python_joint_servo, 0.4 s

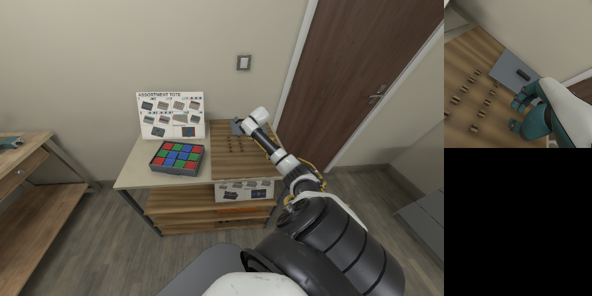R joints 16 50 83 23 -69 35, 481 -614 121, 1 -8 -100, 77 -63 6, 17, tips 15 31 124, 24 63 125, 6 63 125, -10 40 66, -21 39 59. Torso joints 395. Base. Head -40 43. Camera 61 -59 661, 55 -46 -69, -64 -77 1
arm.servo_j([0.284, 0.869, 1.449, 0.406, -1.198, 0.612])
arm.gripper.move(0.017)
arm.move_thumb(0.015, 0.031, 0.124)
arm.move_index(0.024, 0.063, 0.125)
arm.move_middle(0.006, 0.063, 0.125)
arm.move_ring(-0.010, 0.040, 0.066)
arm.move_little(-0.021, 0.039, 0.059)
torso.move(0.395)
base.move(0.000, 0.000, 0.000)
head.move(-0.690, 0.754)

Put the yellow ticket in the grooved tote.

arm.servo_j([0.236, 1.070, 1.215, 0.744, -0.956, 0.410])
arm.move_middle(0.006, 0.063, 0.126)
